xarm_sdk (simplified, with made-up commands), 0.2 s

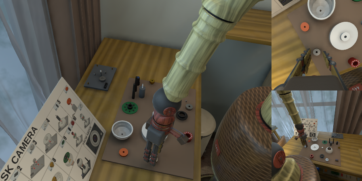R 442 51 53, 1 0 -100, -54 -84 0, 46. Camera 541 537 829, -2 -72 -69, -100 -4 6
arm.set_servo_cartesian([442.2, 50.7, 53.1, -179.8, -0.6, -32.9])
arm.set_gripper_position(296)

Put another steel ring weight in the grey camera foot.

arm.set_servo_cartesian([442.4, 50.4, 38.5, -179.9, -0.6, -32.9])
